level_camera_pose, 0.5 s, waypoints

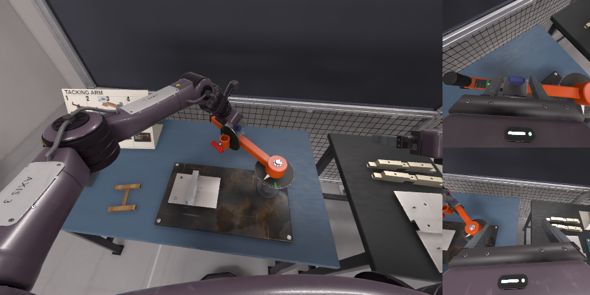R 427 313 290, 6 67 74, 99 -11 2, 110. L 62 504 557, 46 78 42, 67 0 -74, 58. Base. Head -5 50. Camera 767, 0 77 63, 100 0 0
R607578323506567574599489502110 L516626389546578542567500426058 B500500500 E500500

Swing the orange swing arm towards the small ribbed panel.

R607578323506566575599489502110 L499620397545564562580501440056
